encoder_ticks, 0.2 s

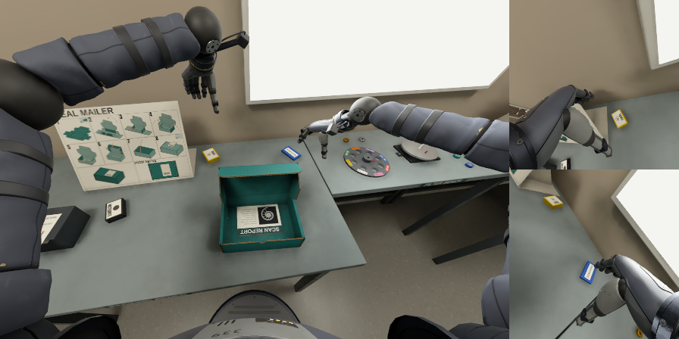R joints 97 50 -106 88 96 -43 -1, 629 -221 978, 2 1 -100, 79 61 2, 96, tips 15 -12 123, 21 104 125, 4 105 125, -12 107 121, -28 101 104. L joints 109 23 -95 77 68 -93 83, 658 147 1147, 2 1 -100, -84 -54 -2, 96, tips 15 12 123, 21 -104 125, 3 -106 126, -13 -107 122, -28 -104 102. Torso joints 696. Base. Head 0 48. Camera 128 0 1406, 67 0 -74, 0 -100 0
3157,2617,848,3047,3140,1564,2032,96,15,-12,123,21,104,125,4,105,125,-12,107,121,-28,101,104,3290,2315,972,2927,2826,985,2992,96,15,12,123,21,-104,125,3,-106,126,-13,-107,122,-28,-104,102,696,0,0,2048,2047,2593

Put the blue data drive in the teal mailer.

3144,2580,859,2998,3153,1561,2016,96,15,-11,123,21,106,125,4,106,125,-12,107,121,-28,104,102,3263,2326,965,2930,2805,1009,2996,92,15,8,124,21,-100,126,4,-101,126,-13,-101,122,-28,-101,104,696,0,0,2048,2047,2593
